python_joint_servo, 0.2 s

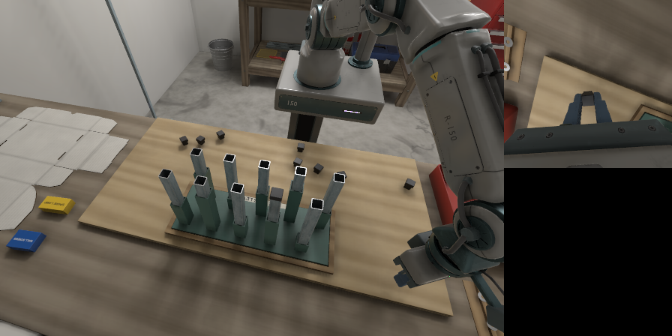R joints -14 58 11 64 -11 59 -1, 680 228 69, 0 0 -100, 46 -89 0, 20. Torso joints 570. Base. Camera 873 -30 559, -61 -16 -77, -24 97 -1
arm.servo_j([-0.253, 1.010, 0.193, 1.118, -0.189, 1.027, -0.020])
arm.gripper.move(0.020)
torso.move(0.570)
base.move(0.000, 0.000, 0.000)

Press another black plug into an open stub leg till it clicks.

arm.servo_j([-0.196, 0.891, 0.180, 1.201, -0.159, 1.066, 0.009])
arm.gripper.move(0.000)
